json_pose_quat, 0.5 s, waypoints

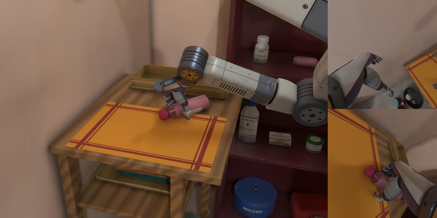R 512 -390 23, -16 -18 -97, 76 -65 0, 66, tips 15 6 124, 21 88 125, 4 88 125, -12 88 122, -28 90 109. L 618 -103 502, 0 0 -100, -100 0 0, 96, tips 15 12 123, 21 -106 124, 4 -106 125, -13 -107 122, -28 -104 102. Camera 270 531 538, 27 -84 -47, -95 -30 -1
{"right": {"position": [0.512, -0.390, 0.023], "rotation": [0.050, 0.902, 0.414, -0.110], "gripper": 0.066, "thumb": [0.015, 0.006, 0.124], "index": [0.021, 0.088, 0.125], "middle": [0.004, 0.088, 0.125], "ring": [-0.012, 0.088, 0.122], "little": [-0.028, 0.090, 0.109]}, "left": {"position": [0.618, -0.103, 0.502], "rotation": [0.000, 0.707, -0.707, 0.000], "gripper": 0.096, "thumb": [0.015, 0.012, 0.123], "index": [0.021, -0.106, 0.124], "middle": [0.004, -0.106, 0.125], "ring": [-0.013, -0.107, 0.122], "little": [-0.028, -0.104, 0.102]}}

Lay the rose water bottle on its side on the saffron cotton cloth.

{"right": {"position": [0.513, -0.389, 0.023], "gripper": 0.029, "thumb": [0.015, 0.021, 0.124], "index": [0.021, 0.074, 0.125], "middle": [0.004, 0.075, 0.125], "ring": [-0.013, 0.075, 0.122], "little": [-0.028, 0.075, 0.109]}}
